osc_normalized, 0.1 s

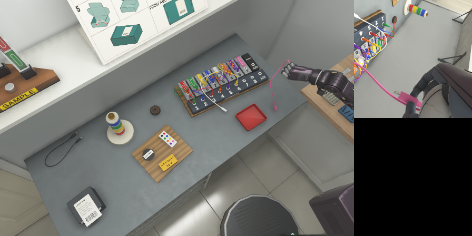R 625 -141 344, 91 -14 -38, 15 99 0, 1, tips 14 28 90, 15 47 92, 5 38 52, -9 37 46, -18 35 42. Base. Camera 162 519 1261, 40 -13 -91, -35 -94 -2

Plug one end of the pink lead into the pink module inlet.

[0.124, 0.083, -0.036, 0.000, 0.000, 0.000, 1.00, 0.002, 0.016, -0.013, -0.001, -0.014, -0.012, 0.000, 0.000, 0.000, 0.000, 0.000, 0.000, 0.000, 0.000, 0.000, 0.000, 0.000, 0.000]
